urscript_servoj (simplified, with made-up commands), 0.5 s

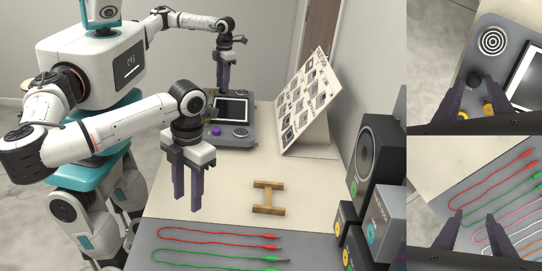R joints 101 65 -89 109 -82 99 -14, 419 -318 147, 0 0 -100, 86 -52 0, 48. L joints 98 97 -95 114 -90 93 -124, 325 486 78, 0 0 -100, 63 -78 0, 45. Torso joints 362. Base. Camera 615 -945 720, -21 83 -52, 96 26 2
right: servoj([1.7620, 1.1360, -1.5470, 1.9089, -1.4272, 1.7296, -0.2419])
right: rq_move(159)
left: servoj([1.7070, 1.6975, -1.6607, 1.9829, -1.5699, 1.6167, -2.1719])
left: rq_move(166)
set_torso([0.362])
set_base([0.000, 0.000, 0.0000])

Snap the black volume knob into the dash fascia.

left: servoj([1.7810, 1.5278, -1.4865, 2.1367, -1.4021, 1.8129, -1.8288])
set_base([0.000, 0.000, 0.0002])
